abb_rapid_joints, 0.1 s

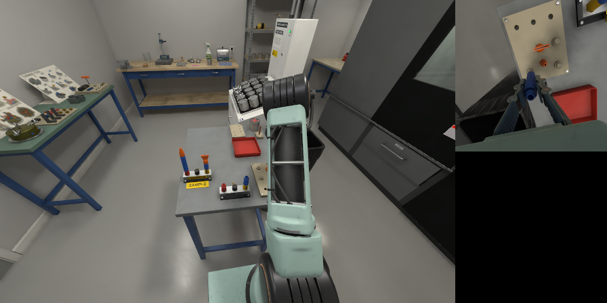R joints 6 45 -28 78 21 62 -35, 570 -231 109, 0 -1 -100, 3 100 -1, 22. Torso joints 399. Base. Camera 3 123 663, 74 -10 -67, -14 -99 0
MoveAbsJ [6.0,45.3,-27.6,77.9,21.5,61.9,-35.2], vmax, fine, tool0;
g_MoveTo 22.4;
Set_torso [399.5];
Set_base [0.0,0.0,0.0];

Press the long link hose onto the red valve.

MoveAbsJ [2.0,39.9,-28.9,82.0,19.7,63.4,-32.6], vmax, fine, tool0;
g_MoveTo 0.4;
Set_base [0.1,0.0,0.0];
